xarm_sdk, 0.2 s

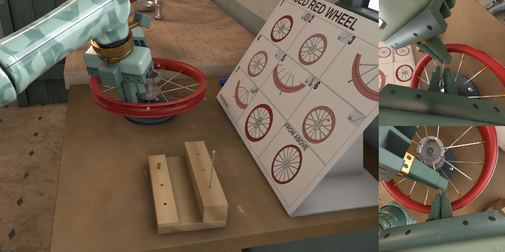R 540 132 75, 3 35 -94, 100 -7 0, 3. L 543 166 80, 53 -51 -68, -70 19 -69, 10. Base. Camera 806 -489 406, -19 84 -50, 97 24 3
right.set_servo_cartesian([540.0, 131.7, 75.4, 179.9, -20.3, 86.0])
right.set_gripper_position(20)
left.set_servo_cartesian([543.1, 166.1, 80.0, -134.8, -14.7, -119.6])
left.set_gripper_position(79)
base.move(0.0, 0.0, 0.0)

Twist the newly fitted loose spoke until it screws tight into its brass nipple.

right.set_servo_cartesian([540.5, 129.8, 75.0, 179.9, -20.1, 85.9])
right.set_gripper_position(0)
left.set_servo_cartesian([543.9, 166.5, 79.3, -139.3, -16.5, -117.4])
left.set_gripper_position(118)
base.move(0.0, 0.1, 0.0)
